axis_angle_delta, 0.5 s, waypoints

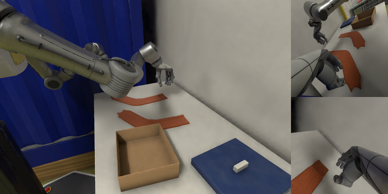R 761 -72 123, -1 -1 -100, 100 3 -1, 30, tips 15 28 134, 25 74 136, 6 74 135, -11 74 131. L 527 183 121, 0 0 -100, -56 83 0, 29, tips 15 -28 134, 25 -73 135, 6 -74 135, -11 -74 131. Base. Camera 251 -740 456, 44 78 -45, 85 -52 -6

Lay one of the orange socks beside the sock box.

right position: 2.2 6.2 -5.1; rotation: 0.29 -0.95 -0.14 0.8; thumb: 0.0 0.0 -0.1; ring: 0.0 -0.1 0.0
left position: 0.0 0.1 -5.0; rotation: -0.73 -0.65 0.23 0.2; gripper: 2.9; thumb: 0.0 0.0 0.0; index: 0.0 0.0 0.0; middle: 0.0 0.0 0.0; ring: 0.0 0.0 0.0
base: 0.0 0.0 0.0
